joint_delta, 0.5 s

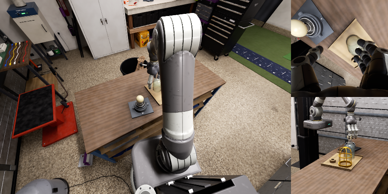R joints 0 26 -9 103 -11 60 7, 592 -68 204, 0 0 -100, 83 -56 0, 102, tips 0 -64 176, 30 61 178, 0 61 178, -30 62 178. Torso joints 828. Camera 11 139 838, 57 -14 -81, -25 -97 0

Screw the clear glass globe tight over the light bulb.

R620562594399433544023501t500500500i500500500m500500500r500500500
